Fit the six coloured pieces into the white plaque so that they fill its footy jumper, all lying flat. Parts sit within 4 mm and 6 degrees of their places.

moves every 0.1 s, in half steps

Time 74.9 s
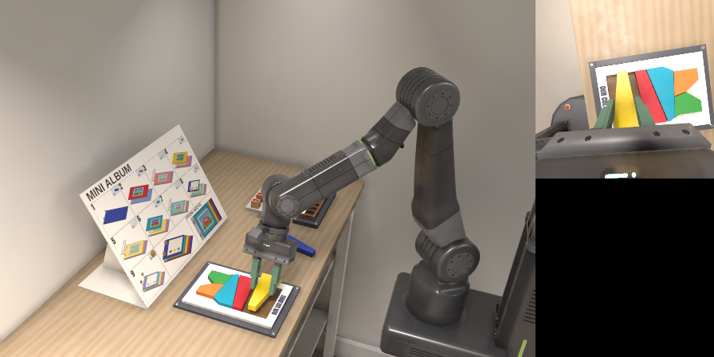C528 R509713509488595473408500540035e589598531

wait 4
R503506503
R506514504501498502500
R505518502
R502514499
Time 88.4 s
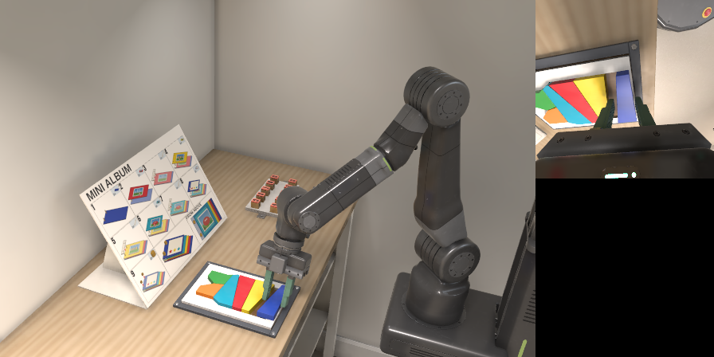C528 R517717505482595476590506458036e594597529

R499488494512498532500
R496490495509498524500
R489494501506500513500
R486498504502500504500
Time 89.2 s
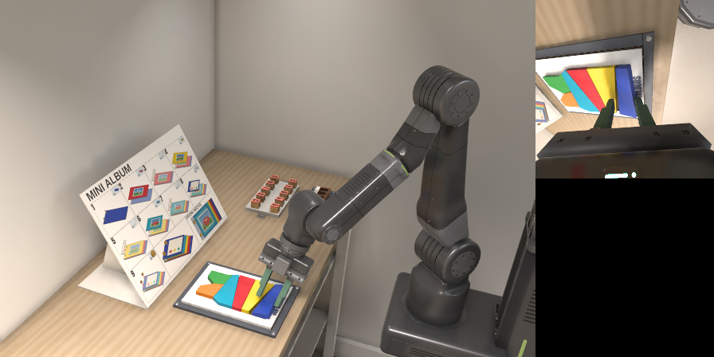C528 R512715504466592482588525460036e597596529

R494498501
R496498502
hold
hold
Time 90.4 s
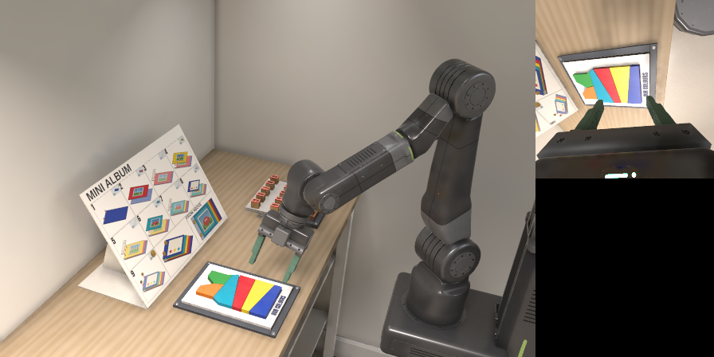C528 R512698513469594486589524460076e608594535

R495460571507500492500
R495468557506502495500
R498474543506502495500
R500480524
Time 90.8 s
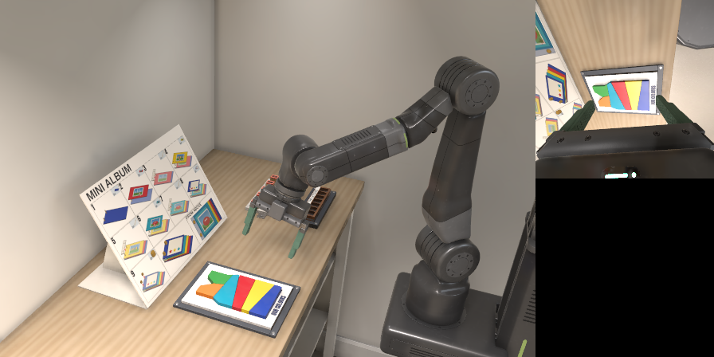C528 R511691525473596491590521461110e610593537

R500486509
R499490503
hold
hold
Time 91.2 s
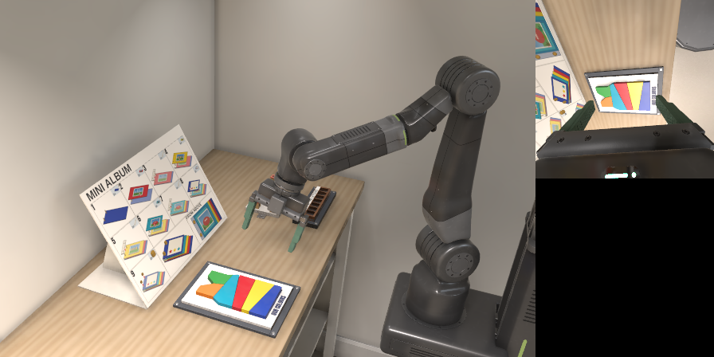C528 R511689527473596491590521461110e610593538

hold
hold
hold
hold
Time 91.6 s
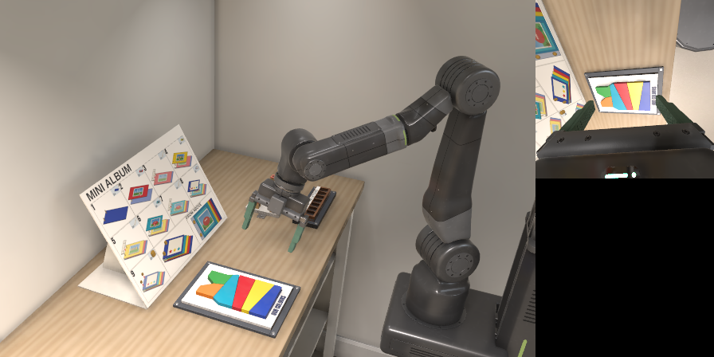C528 R511689527473596491590521461110e610593538

hold
hold
hold
hold
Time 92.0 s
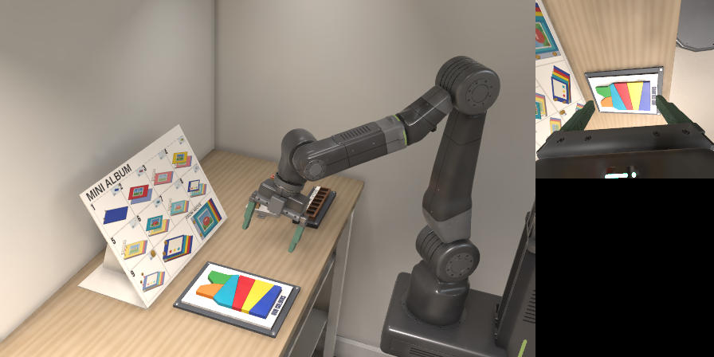C528 R511689527473596491590521461110e610593538

done
